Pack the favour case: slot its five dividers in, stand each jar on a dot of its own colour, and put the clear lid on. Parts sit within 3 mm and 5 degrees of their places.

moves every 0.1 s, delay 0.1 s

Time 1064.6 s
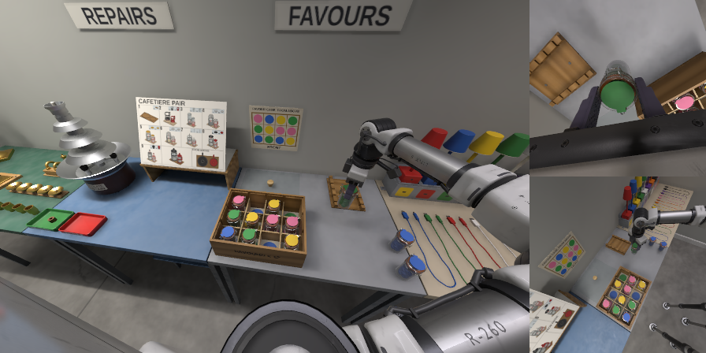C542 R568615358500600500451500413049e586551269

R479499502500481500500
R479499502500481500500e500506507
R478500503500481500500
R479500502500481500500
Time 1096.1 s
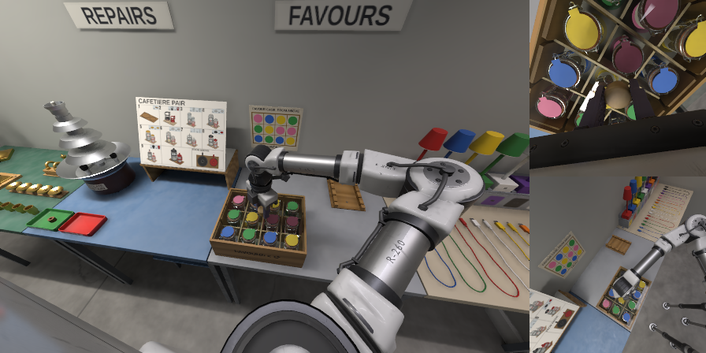C542 R495633348502600496560495420033e569555304

R499503502
R498501503
R499501502
R499502501501500501500
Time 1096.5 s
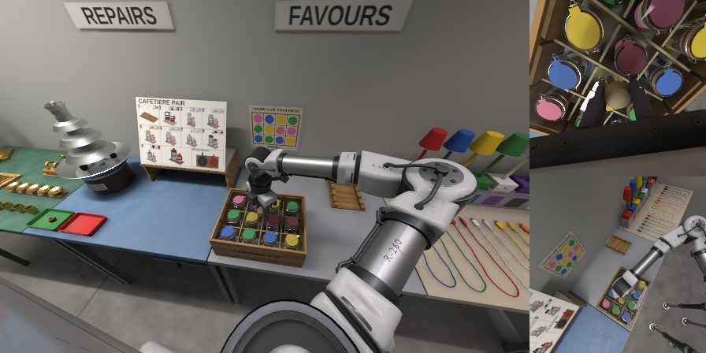C542 R494634349502600496560495420033e569556305

R499503500502500501500
R500504500502500501500
R500503500502500501500
R500503500
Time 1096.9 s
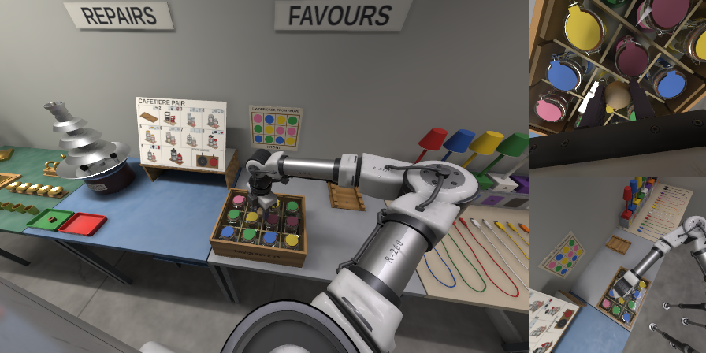C542 R494636349500600498560498420033e570557304

R500503499501500501500
hold
R500501499500500500500
hold
hold
R500499500
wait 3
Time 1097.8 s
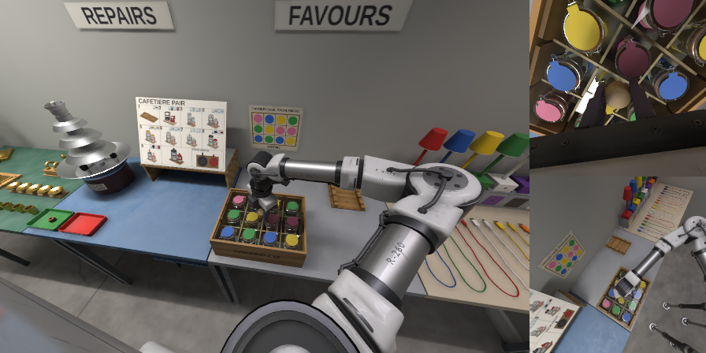C542 R494636349500600499560500420033e571557304

R500500500500500500527
hold
hold
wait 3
R500497500
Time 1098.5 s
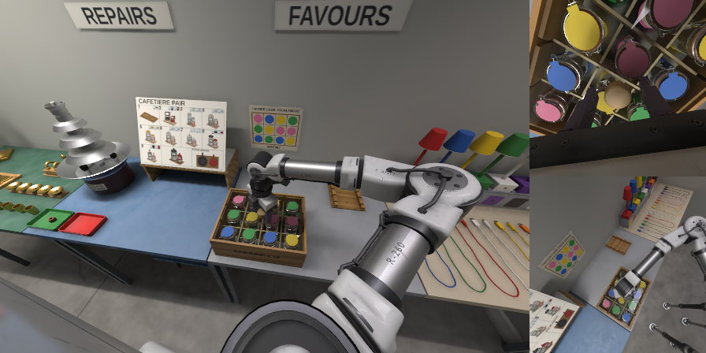C542 R494636349500600499560500420060e571557304

R500489500
R501479500
R502469501
R505462504
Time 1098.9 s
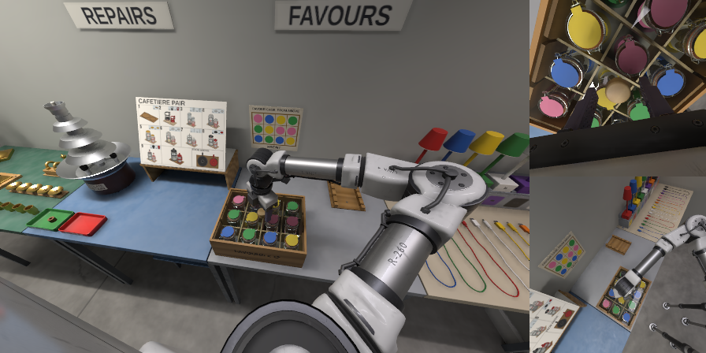C542 R495631349500600499560500420060e571554302

R510458508
R516457511e505492489
R521458515500501500500e508505492
R522462516e506505494
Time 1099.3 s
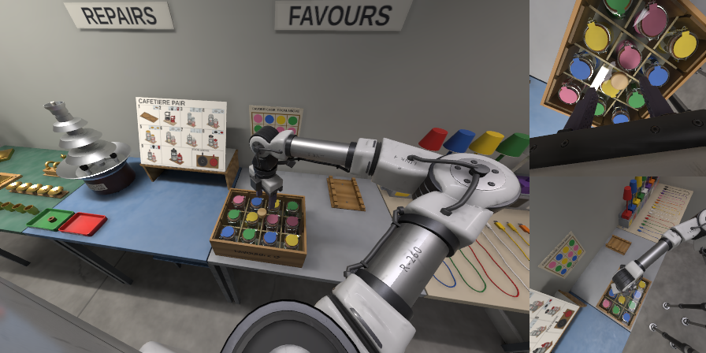C542 R499614352500600500560500420060e573550298

R520468516
R517474513
R513480509
R509486506
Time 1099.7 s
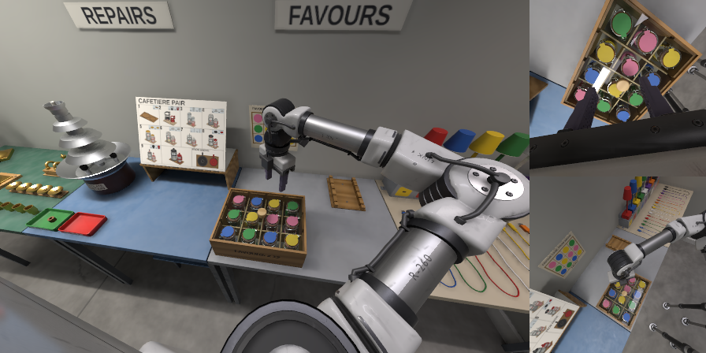C542 R507601358499600500559500420060e573548296

hold
hold
hold
R500500501
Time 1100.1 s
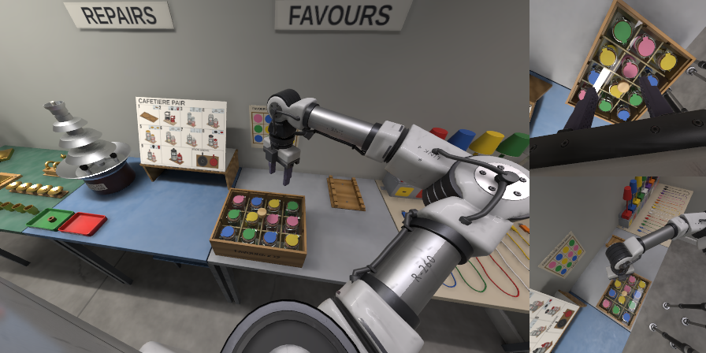C542 R508599359500600500559500420060e573548296

hold
R500500500
hold
hold
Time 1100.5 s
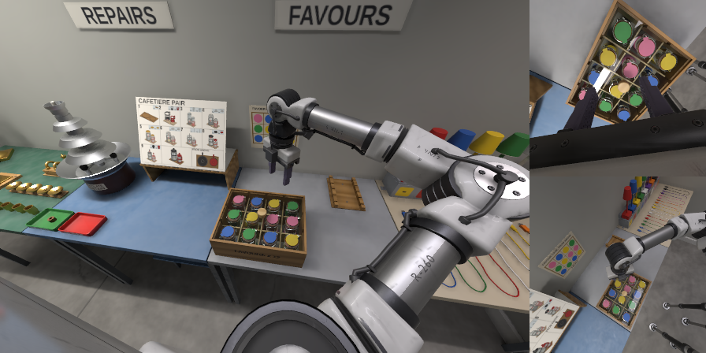C542 R508599359500600500559500420060e573548296

hold
hold
hold
hold
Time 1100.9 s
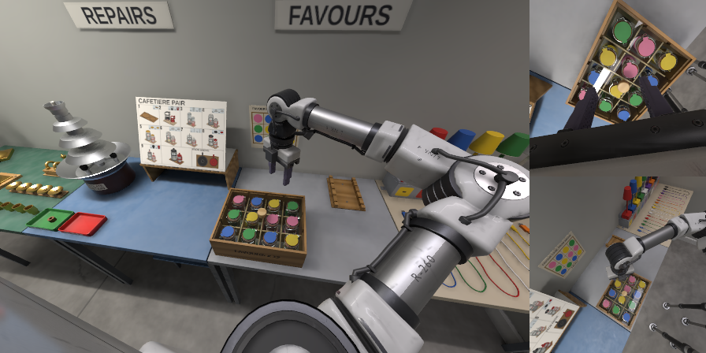C542 R508599359500600500559500420060e573548296

hold
hold
hold
hold
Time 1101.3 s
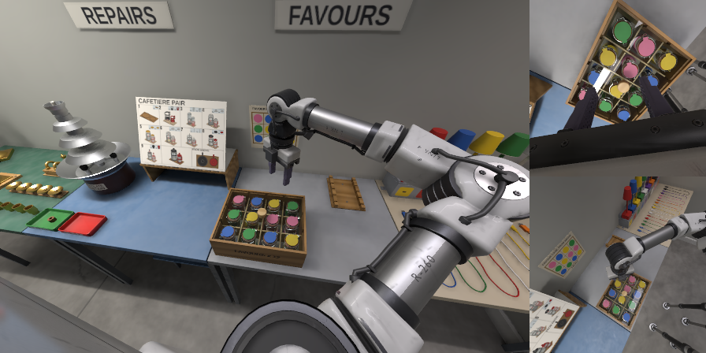C542 R508599359500600500559500420060e573548296

done
